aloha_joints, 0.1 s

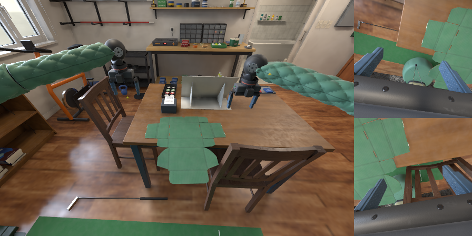R joints 83 61 -77 112 -91 97 -129, 698 -335 250, 0 0 -100, 0 -100 0, 110. L joints 92 51 -84 104 93 -97 53, 759 270 295, 0 0 -100, 0 -100 0, 110. Torso joints 619. Base. Head 0 40. Camera 128 0 641, 77 0 -64, 0 -100 0
[1.608, 0.897, -1.471, 1.815, 1.627, -1.693, 0.923, 1.00, 1.445, 1.063, -1.347, 1.963, -1.582, 1.701, -2.249, 1.00, 0.619, 0.000, 0.000, 0.000, -0.002, 0.700]

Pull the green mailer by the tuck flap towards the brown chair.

[1.609, 0.899, -1.470, 1.820, 1.627, -1.693, 0.926, 1.00, 1.446, 1.066, -1.346, 1.967, -1.581, 1.701, -2.248, 1.00, 0.619, -0.010, -0.011, 0.006, -0.003, 0.700]
